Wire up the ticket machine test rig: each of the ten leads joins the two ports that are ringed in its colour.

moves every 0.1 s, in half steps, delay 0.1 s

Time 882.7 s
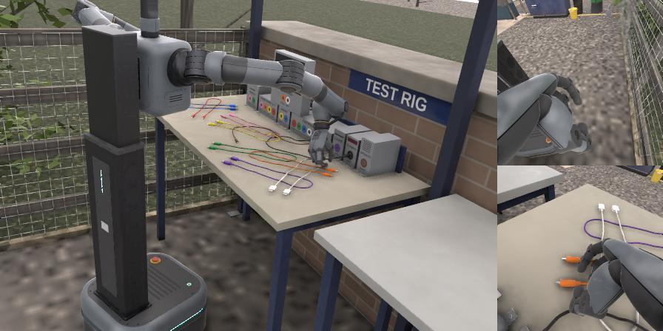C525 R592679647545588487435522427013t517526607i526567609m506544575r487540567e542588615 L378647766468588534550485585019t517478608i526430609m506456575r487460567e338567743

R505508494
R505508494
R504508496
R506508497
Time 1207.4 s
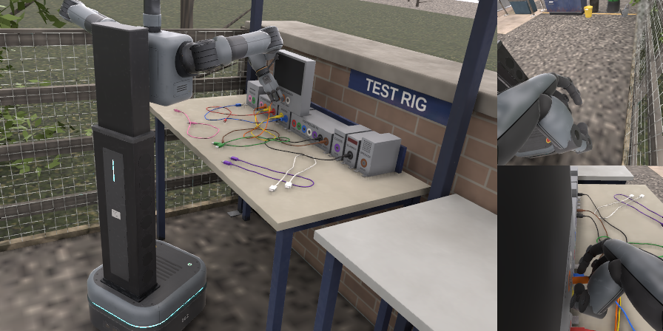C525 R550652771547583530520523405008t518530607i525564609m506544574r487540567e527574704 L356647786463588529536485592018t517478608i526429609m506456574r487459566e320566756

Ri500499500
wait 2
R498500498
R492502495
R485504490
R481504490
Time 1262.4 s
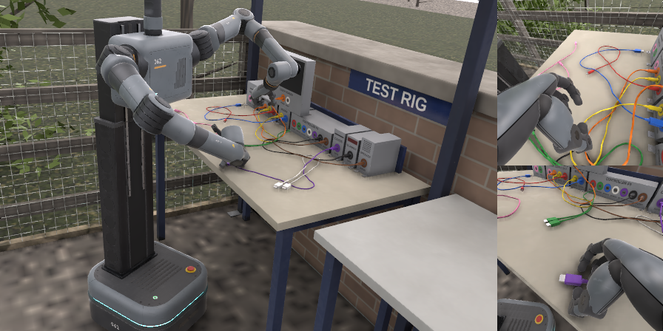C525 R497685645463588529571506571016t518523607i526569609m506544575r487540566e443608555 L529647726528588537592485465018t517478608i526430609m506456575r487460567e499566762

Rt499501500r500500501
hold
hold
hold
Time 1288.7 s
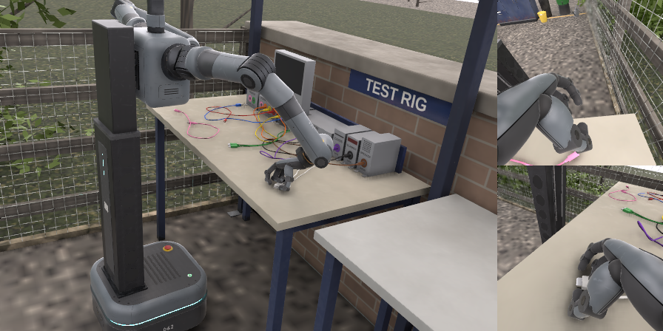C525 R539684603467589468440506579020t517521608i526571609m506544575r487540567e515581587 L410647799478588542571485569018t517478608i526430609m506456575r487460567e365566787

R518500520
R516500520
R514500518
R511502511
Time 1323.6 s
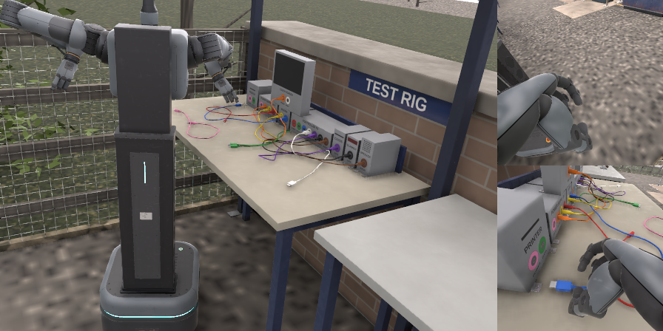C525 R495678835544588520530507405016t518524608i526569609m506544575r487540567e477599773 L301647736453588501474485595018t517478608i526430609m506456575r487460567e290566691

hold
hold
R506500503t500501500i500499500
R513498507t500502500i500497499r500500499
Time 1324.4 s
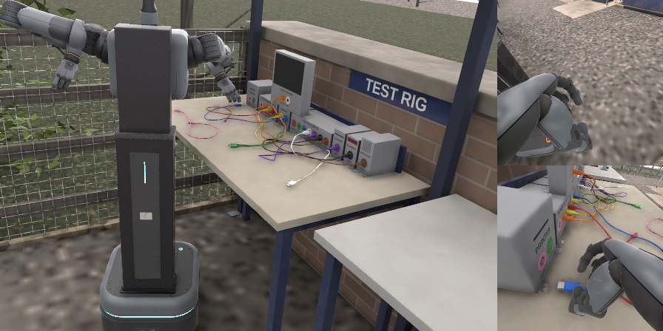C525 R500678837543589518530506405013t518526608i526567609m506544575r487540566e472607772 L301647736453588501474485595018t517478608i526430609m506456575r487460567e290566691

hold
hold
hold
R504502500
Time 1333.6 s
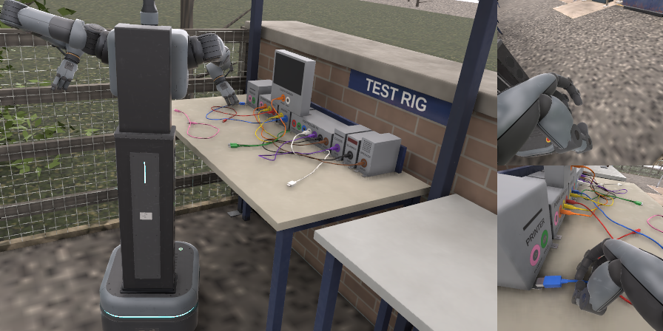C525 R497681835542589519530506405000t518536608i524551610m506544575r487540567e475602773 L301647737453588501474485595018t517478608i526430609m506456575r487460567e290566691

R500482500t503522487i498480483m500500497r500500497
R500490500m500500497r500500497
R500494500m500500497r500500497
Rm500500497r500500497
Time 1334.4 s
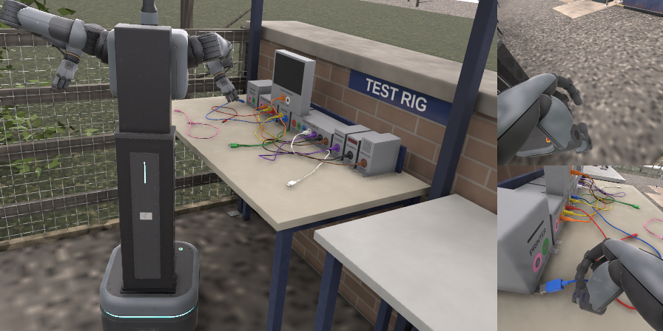C525 R497677835542589519530506405000t518537608i524549609m506544567r487540559e476598773 L301647736453588501474485595018t517478608i526430609m506456575r487460567e290566691

hold
Rm500501498r500501499
Rt501513492i499490490m500500502r500500502
Rt500499498i501507497m500500506r500499505
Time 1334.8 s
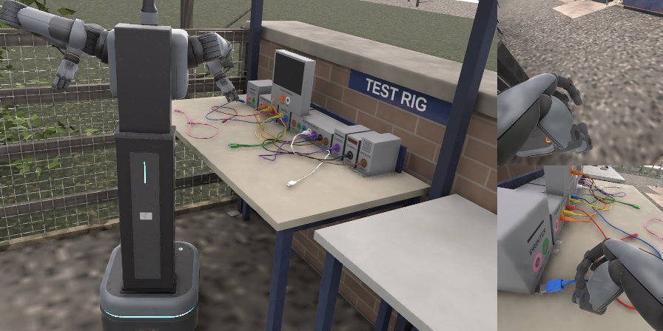C525 R497677835542589519530506405000t518537608i524549609m506545564r487542557e476598773 L301647736453588501474485595018t517478608i526430609m506456575r487460567e290566691

Rt499487501i502519500m500499510r500499505
Rt500484502i502520501m500499508r500499506
Rm500500505r500500505
Rt500495499i500505500r500500504
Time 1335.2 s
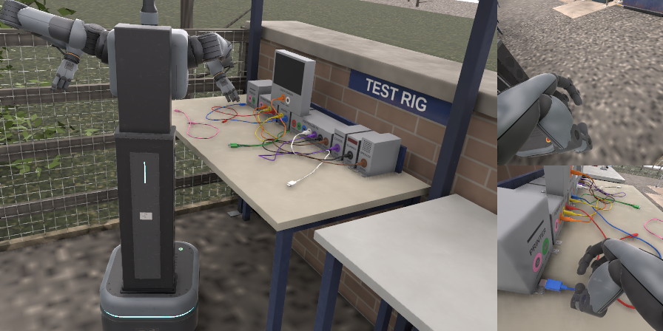C525 R497677835542589519530506405014t517525608i526568609m506543574r487540564e476598773 L301647737453588501474485595018t517478608i526430609m506456575r487460567e290566691

Rt500499499
Ri500499500
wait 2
R500500498
R501500494 B503500500
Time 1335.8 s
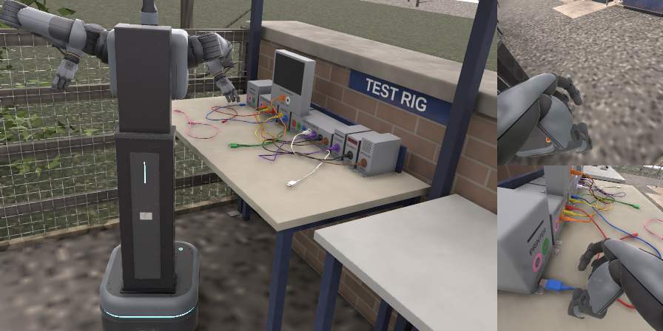C525 R497677835542589519530506405018t517523608i526570609m506544575r487540567e476598773 L301647737453588501474485595018t517478608i526430609m506456575r487460567e290566691

R501500488e520482498 B506500500
R502500484 B508500500
R502502482 B510500500
R503500476 B513500500
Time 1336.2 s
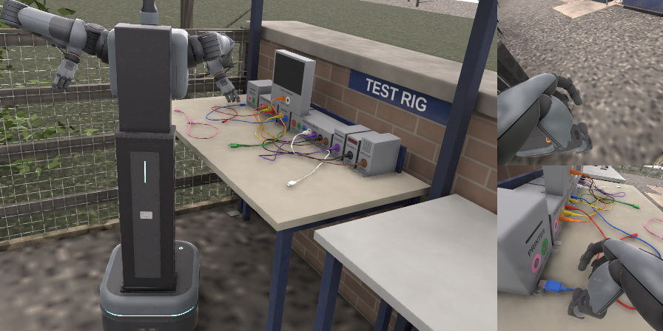C525 R497677835542589519530506405018t517523608i526570609m506544575r487540567e481593777 L301647739453588501474485595018t517478608i526430609m506456575r487460567e289566695

R503500472 B514500500
R503500472 B514500500
R503500472 B514500500
R503498472 B514500500
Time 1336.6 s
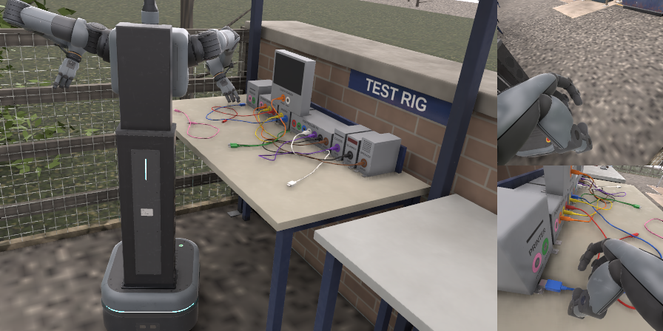C525 R498677835542589519530506405018t517523608i526570609m506544575r487540567e486586782 L300647745453588501474485595018t517478608i526430609m506456575r487460567e289566701

R501500474 B512500501
R500500480 B510500501
R502498484 B508500500
R503498488 B506500500
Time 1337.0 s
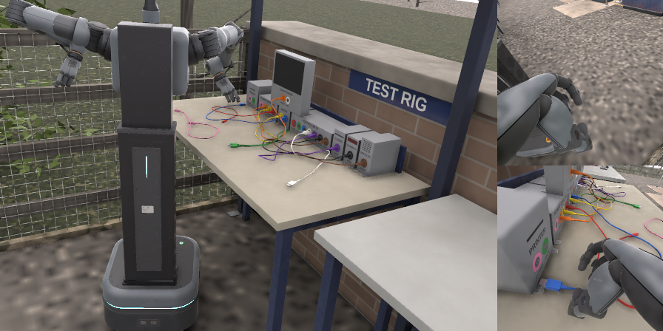C525 R497677836542589519530506405018t517523608i526570609m506544575r487540567e489583786 L300647750453588501474485595018t517478608i526430609m506456575r487460567e288566705

R501500492
hold
hold
R500498500
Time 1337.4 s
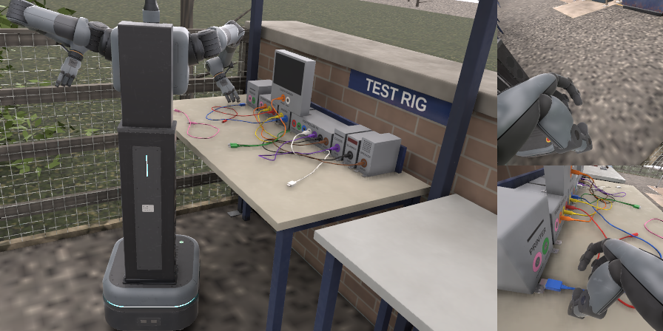C525 R497677835542589519530506405018t517523608i526570609m506544575r487540567e489583786 L300647751453588501474485595018t517478608i526430609m506456575r487460567e288566706

hold
hold
hold
hold
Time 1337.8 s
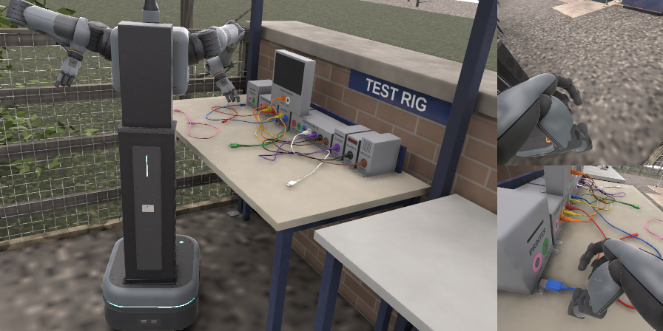C525 R497677836542589519530506405018t517523608i526570609m506544575r487540567e489583786 L300647751453588501474485595018t517478608i526430609m506456575r487460567e288566706

hold
R504500502t500503499i500497499m500500499r500500499
R510502505t500501500i500499500m500499500r500499500
R510504505500502500500t500504499i500497499m500500499r500500499e508516499
R510504505500504500500t500500501i500501501m500500501r500500501e508518499
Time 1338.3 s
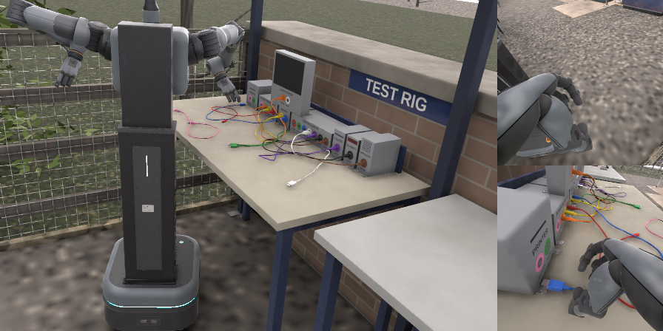C525 R499677836542589519530506405015t517524607i526568608m506543575r487540566e489583786 L300647751453588501474485595018t517478608i526430609m506456575r487460567e288566706

R510502505e504514500
R505502507500502500500i500501501e496510504
R505502507500504498500t500499500e492508501
R505504507502506498500e494510501
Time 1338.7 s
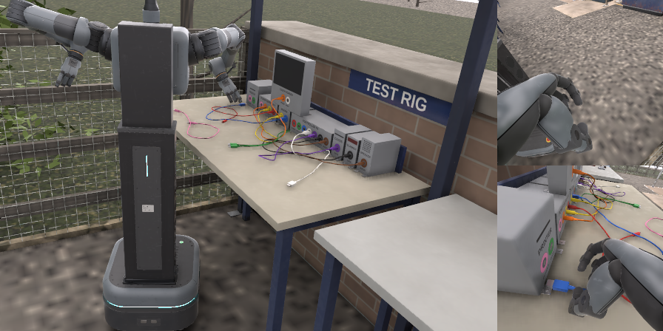C525 R500678838543589517527506404016t517524608i526569609m506544575r487540567e489587786 L300647751453588501474485595018t517478608i526430609m506456575r487460567e288566706

R507506507502506500500e496512502
R507506507500504500500e496518502
R508506505500504500500e498516500
R508504505500506500500
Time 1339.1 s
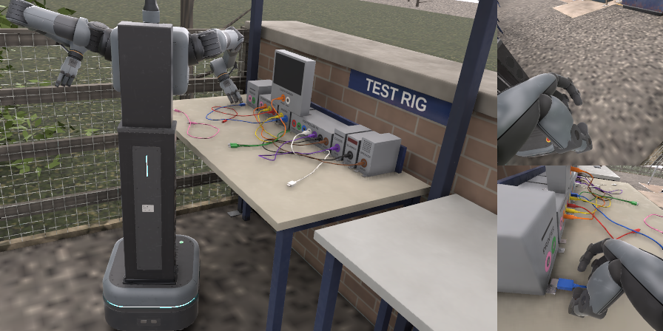C525 R502679839544588516523506403016t517524608i526569609m506544575r487540567e488590786 L300647751453588501474485595018t517478608i526430609m506456575r487460567e288566706

R506506505
R506506503500502498500
R506506503
R508508503500502500500
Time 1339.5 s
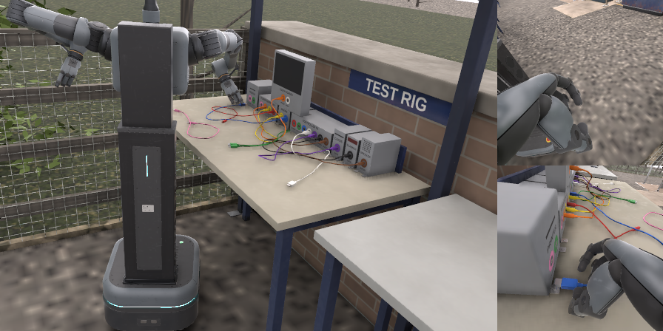C525 R503681840545588515520506402016t517524608i526569609m506544575r487540567e487593787 L300647751453588501474485595018t517478608i526430609m506456575r487460567e288566706

R506508503
R504508502
R502508502
R502508500
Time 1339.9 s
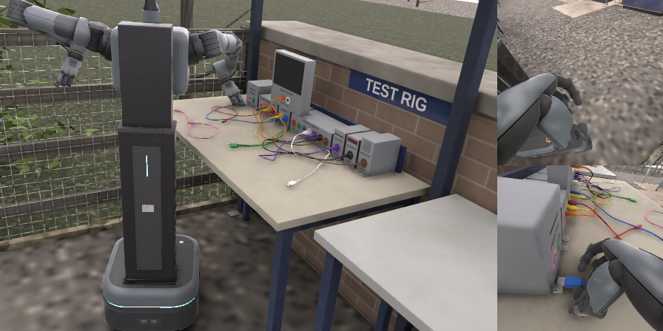C525 R504683840545588514520506402016t517524608i526569609m506544575r487540567e486596786 L300647751453588501474485595018t517478608i526430609m506456575r487460567e288566706

R502508500
R502508500
R500508500
R500508500
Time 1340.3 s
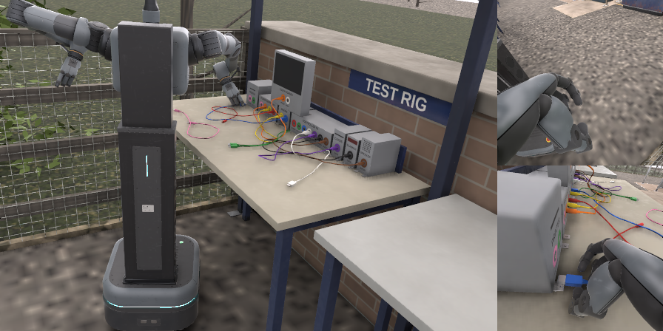C525 R505684840545588514520506402016t517524608i526569609m506544575r487540567e486597786 L300647751453588501474485595018t517478608i526430609m506456575r487460567e288566706

R500508500
R500508500
R500500500
Rr500500499
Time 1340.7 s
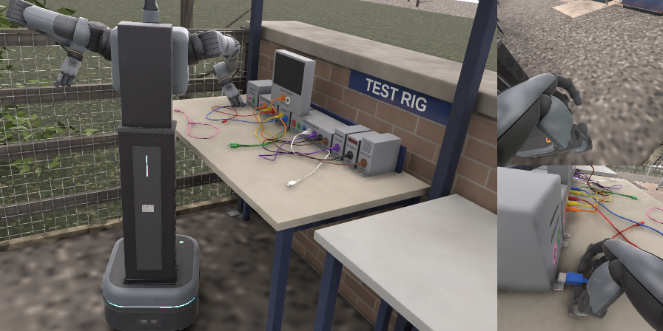C525 R504685840545588515520506402016t518524607i526569609m506544575r487540567e485598786 L299647751453588501474485595018t517478608i526430609m506456575r487460567e288566706

hold
hold
hold
Rt499500500
Rt499501500i500499500
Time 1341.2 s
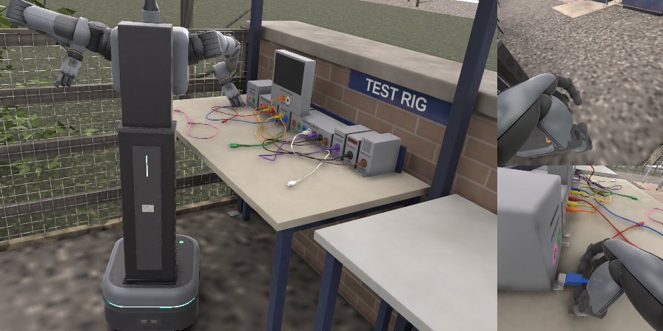C525 R505685840545588515520506402016t518524608i526569609m506544575r487540566e485598786 L300647751453588501474485595018t517478608i526430609m506456575r487460567e288566706

Rt500505500i500495500
R500502500
R500504498i500495500
R500506498i500495500
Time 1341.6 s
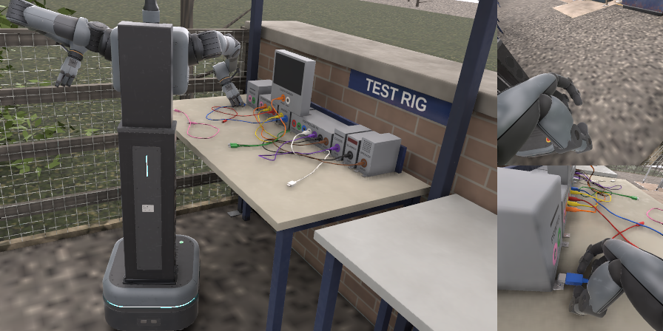C525 R505685841545588515520506402010t518528607i526564609m506544575r487540566e485598786 L300647751453588501474485595018t517478608i526430609m506456575r487460567e288566706

Rt499502500i499495500
R500508500i499495500
Rt499503501i500495500
Rt499500500i500498499
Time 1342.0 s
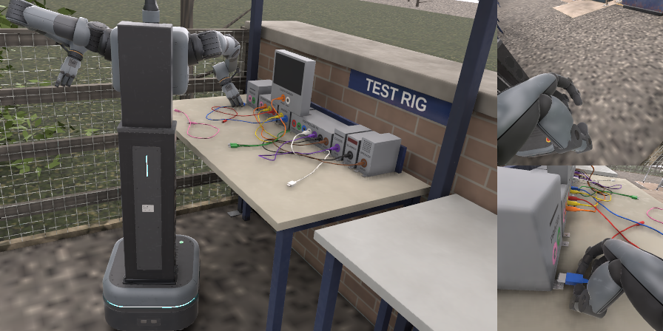C525 R504685841545588515520506402005t518529607i525559609m506544575r487540566e485598786 L299647751453588501474485595018t517478608i526430609m506456575r487460567e288566706

Rt500509497i499491494m500500498r500500499
R502508498t501517493i499484489m500500497r500500497
R502500498t502521491i499481487m500500497
R502492498m500500497r500500497
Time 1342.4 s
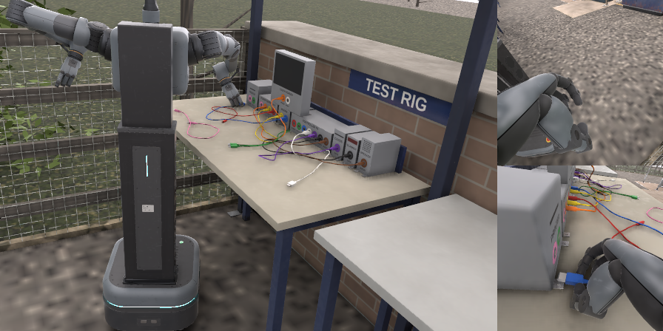C525 R504685841545588515520506402004t519530606i525557609m506544574r487540565e485598786 L299647751453588501474485595018t517478608i526430609m506456575r487460567e288566706

R502482498m500500497r500500497
R500474500t502516493i499484490m500500497
R498474500t501512495i499487493m500500497r500500497
R500476498t501509496i499489494m500500497
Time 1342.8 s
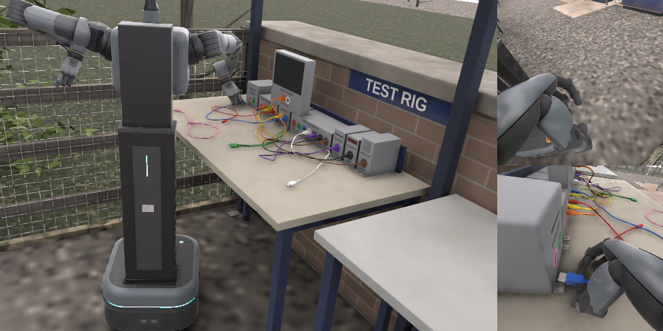C525 R505681840545588515520506402003t517531607i525558609m506544569r487540561e487594786 L300647751453588501474485595018t517478608i526430609m506456575r487460567e288566706

R500482500m500500497r500501497
R502488500500500500500m500500497
R500492500
R500496500t502510496m500501498r500501499
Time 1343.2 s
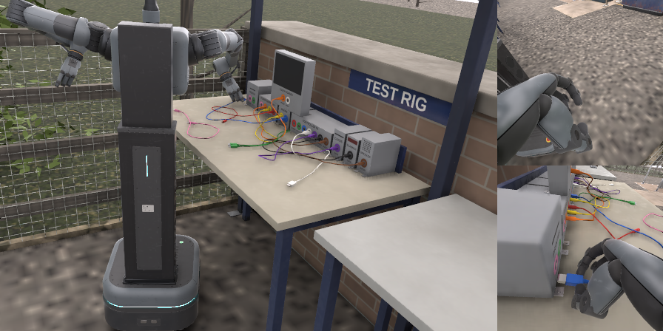C525 R505678840545588515520506402003t516531607i525557610m506544566r487541558e488591786 L300647751453588501474485595018t517478608i526430609m506456575r487460567e288566706

hold
hold
hold
R489492493
R473484485
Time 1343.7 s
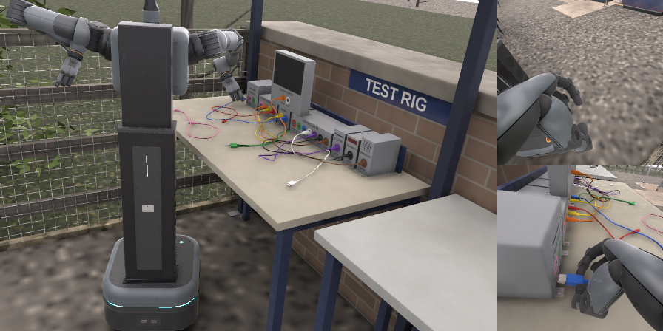C525 R504677840545588515520506402004t516531607i525557610m506545564r487542557e489590786 L300647751453588501474485595018t517478608i526430609m506456575r487460567e288566706

R456474475
R443464468500498500500
R436460463500496500500
R432458458500494500500t503513495i499487492m500500499r500501499
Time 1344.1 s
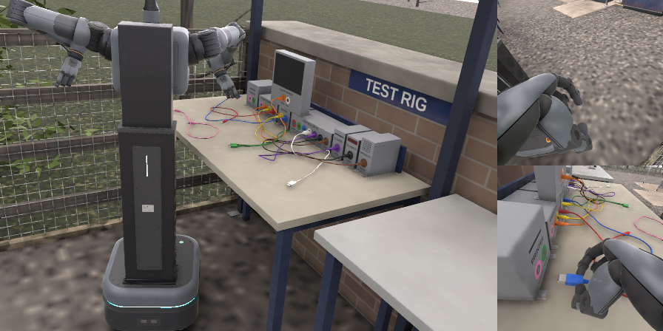C525 R494671834545588516521507403004t516531607i525557610m506545564r487542557e491580786 L300647751453588501474485595018t517478608i526430609m506456575r487460567e288566706

R431458454498492500500t503515493i499485490
R431458452498488500500t504517492i499483489
R433458450498484500500t504519490i499481487
R435460449498480500500t504521489i498480485e489456495
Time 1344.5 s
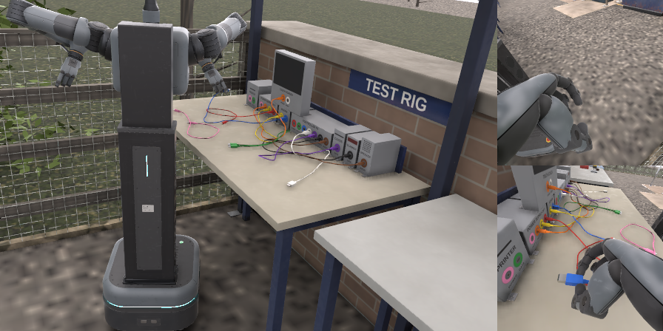C525 R478662824544588520529507405004t517531607i525557610m506545563r486543556e491570784 L300647751453588501474485595018t517478608i526430609m506456575r487460567e288566706

R437464447498474500500t504523488i498479484
R441468447496470500500
R451476454496468498500
R462484464498470498500
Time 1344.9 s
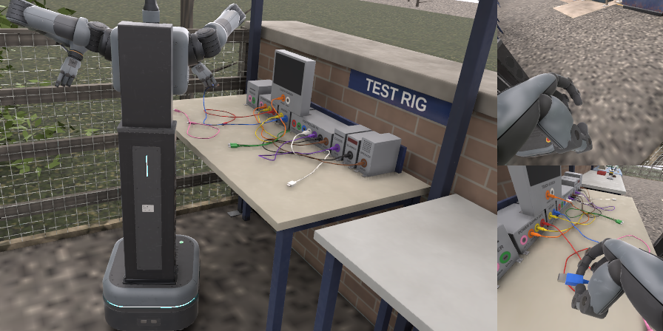C525 R465654813539588527549505413003t516531608i525557610m506545563r486543556e488562783 L300647751453588501474485595018t517478608i526430609m506456575r487460567e288566706

R474492477498476500500
R485496486498484500500t505520489i498480485
R495500493500492500500t505518490i499482487
Rt504514493i499486490m500501499r500501499
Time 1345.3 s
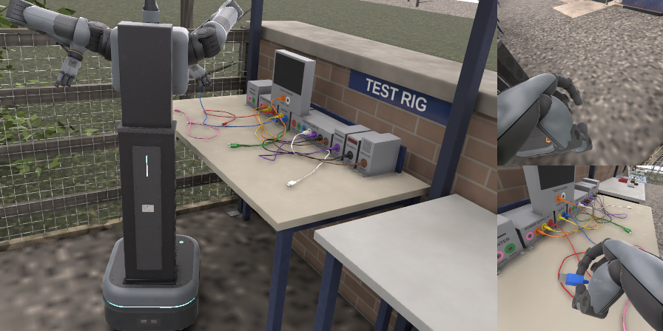C525 R459652809535588533563504422003t516531607i525557610m506545563r486543556e486560783 L300647751453588501474485595018t517478608i526430609m506456575r487460567e288566706

Rt503510495i499489493
hold
Rr500499500
hold
